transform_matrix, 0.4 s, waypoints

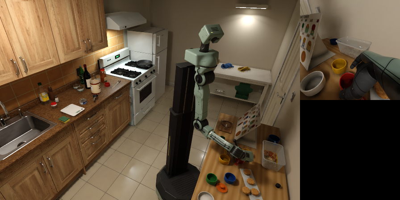R 406 253 922, -46 30 -83, 53 84 1, 55, tips 20 5 149, 19 105 150, 8 52 82, -13 50 73. Base. Camera 1057 -873 2085, -78 35 -52, 40 92 1
matrix: -0.706 0.535 -0.465 0.406 0.441 0.845 0.303 0.253 0.555 0.008 -0.832 0.922; gripper: 0.055; thumb: 0.020 0.005 0.149; index: 0.019 0.105 0.150; middle: 0.008 0.052 0.082; ring: -0.013 0.050 0.073
base: 0.000 0.000 0.000

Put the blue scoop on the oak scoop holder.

matrix: -0.950 0.192 -0.247 0.411 0.185 0.981 0.052 0.284 0.252 0.004 -0.968 0.957; gripper: 0.075; thumb: 0.019 -0.008 0.149; index: 0.019 0.119 0.150; middle: 0.008 0.052 0.088; ring: -0.013 0.049 0.079
